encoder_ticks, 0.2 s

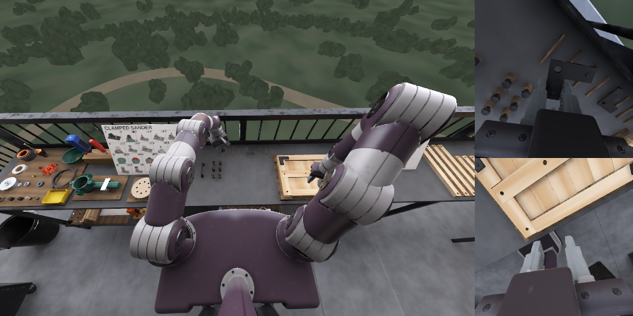R joints 36 23 19 124 0 13 -17, 302 -367 195, 1 -1 -100, -34 -94 0, 34. L joints -9 68 18 48 9 44 33, 579 78 77, 0 -11 -99, 49 -86 9, 23. Torso joints 788. Base. Camera 12 -3 870, 53 -1 -85, -3 -100 0
2463,2310,2260,3458,2051,2201,1855,34,1940,2824,2254,2600,2147,2554,2422,23,788,0,0,2048

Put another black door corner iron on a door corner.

2463,2310,2260,3458,2052,2200,1854,34,1928,2819,2261,2600,2131,2551,2229,0,789,0,0,2048
